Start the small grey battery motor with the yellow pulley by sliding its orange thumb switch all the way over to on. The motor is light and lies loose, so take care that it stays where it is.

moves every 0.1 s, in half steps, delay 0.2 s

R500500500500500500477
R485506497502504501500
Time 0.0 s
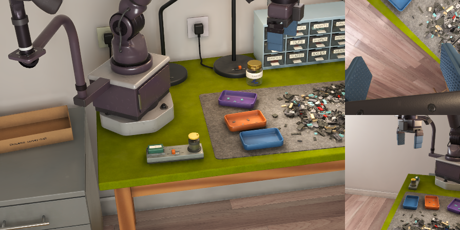C531 R563656593500600500548500588094e496594625

R462516492502512501460
R437526487503520502476
R417534483505526503473
R407540481507528504500
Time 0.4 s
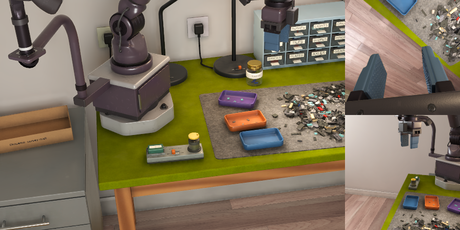C531 R557658592500600501553499585047e494592625

R405544480507528504474
R407546481507530504500
R407546481507530504500
R408548482506530506500
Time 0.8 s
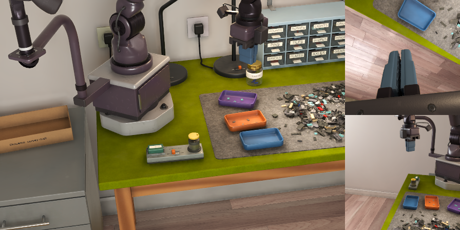C531 R538667588498600506570497571000e485588626

R411552482506528506500
R413554483507528504500
R416558482507530504500
R417562483506530506500
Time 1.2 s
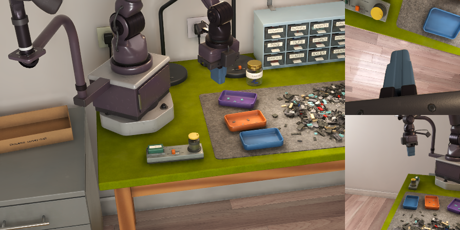C531 R518678584496599512584497554000e480587625

R422566484506528506500
R428572486505528503500
R436580488505528503500
R448580492505528503500
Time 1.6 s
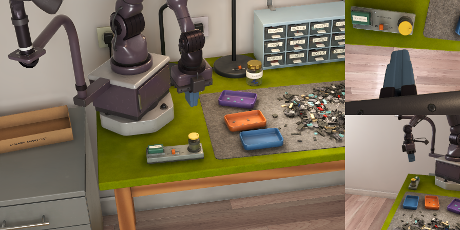C531 R501692581496598517594498534000e480588619

R464576493505524503500
R479564496505518503500
R489548498502514504500
R496528499501508503500
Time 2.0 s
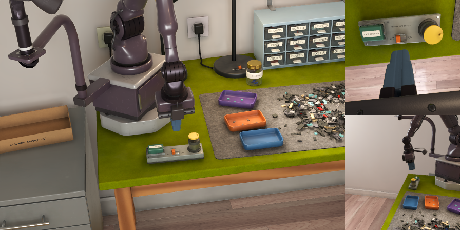C531 R490709579498598522599499515000e483595606

R500510500500504500500
hold
hold
R500502500
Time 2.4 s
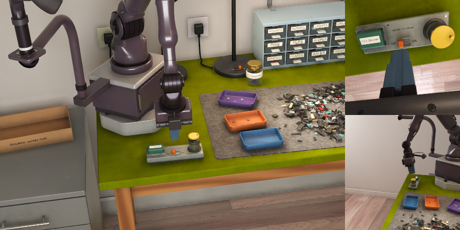C531 R490714579497597523600500510000e485600601

R497516498491500499500
R496530495481502499500
R496542495478502497500
R497548498478502497500
R497542498479502498500
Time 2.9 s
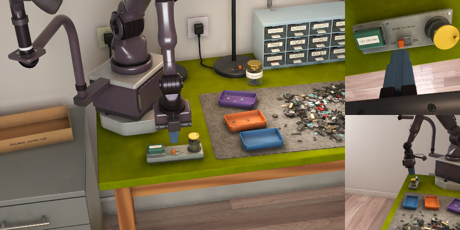C531 R489718578498599516600500509000e486601600

R498532499484502499500
R498522499491502499500
R500516500
R500510500
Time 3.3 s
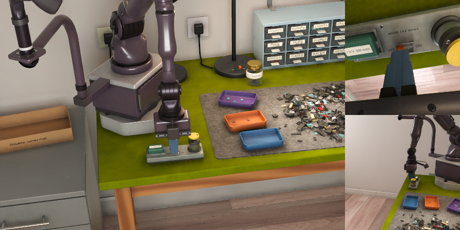C531 R488726578500600502600500508000e486605595

hold
hold
R504508501
R511508502
R513508502
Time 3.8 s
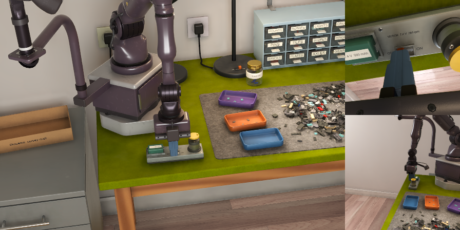C531 R489728578500600501600500507000e486606594

R512508501
R509508501
R506508502
hold
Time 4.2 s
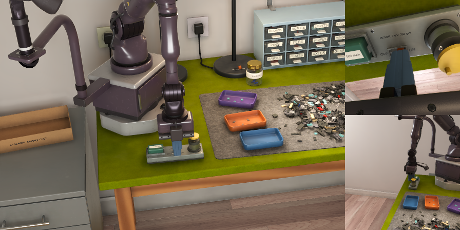C531 R491728578500600501600500507000e487606595

hold
hold
R503498499
R504488501
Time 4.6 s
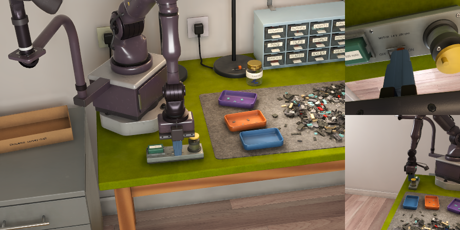C531 R491728578500600500600500507000e488606595

R502466501504500501500
R500448500512500501524
R500440500519500501500
R498438499525500502540
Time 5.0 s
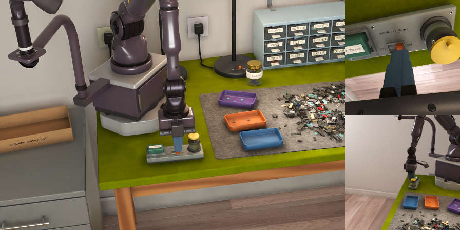C531 R492723578500600503600500507000e488604598

R500440500529500503540
R500446500529500503540
R500458500523500501531
R498470499516500501500
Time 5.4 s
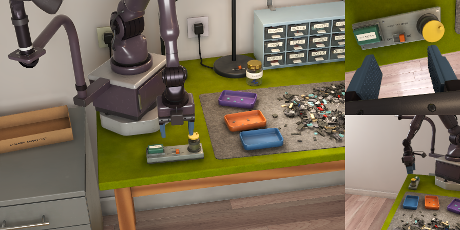C531 R492710578499598522600500507073e486598604

R500484500
R500496500
hold
hold
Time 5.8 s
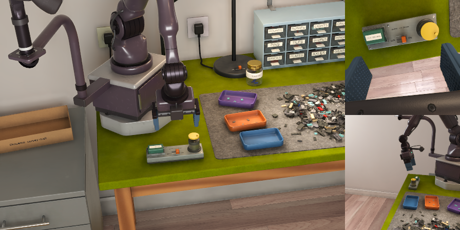C531 R492704578498595531600500507094e484596605

hold
hold
hold
hold
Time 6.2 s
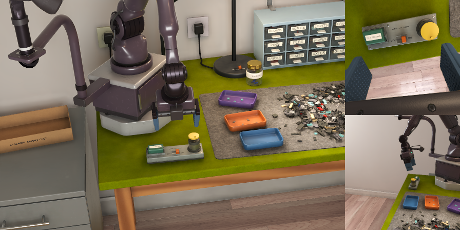C531 R492704578498595531600500507094e484597605

hold
hold
hold
hold
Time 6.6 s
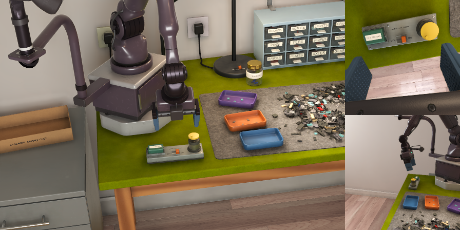C531 R492704578498595531600500507094e484597605

hold
hold
hold
hold
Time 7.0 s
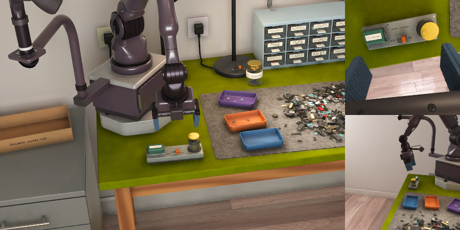C531 R492704578498595531600500507094e484597605

hold
hold
hold
hold
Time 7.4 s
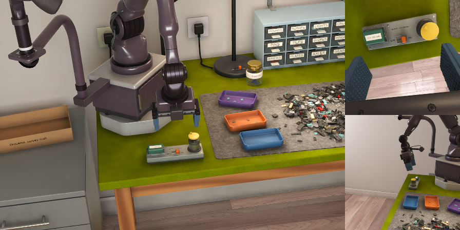C531 R492704578498595531600500507094e484597605

hold
hold
hold
hold
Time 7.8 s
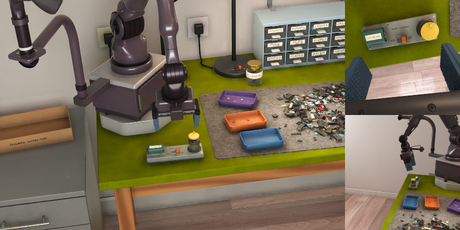C531 R492704578498595531600500507094e484597605

hold
hold
hold
hold
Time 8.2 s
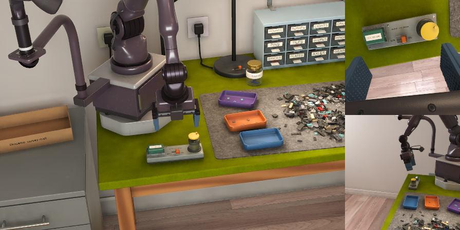C531 R492704578498595531600500507094e484597605

hold
hold
hold
hold
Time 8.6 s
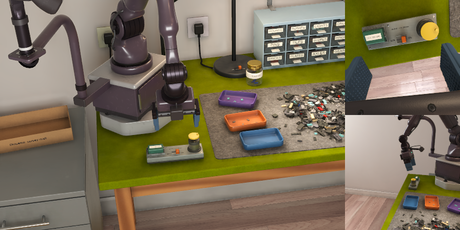C531 R492704578498595531600500507094e484597605

done
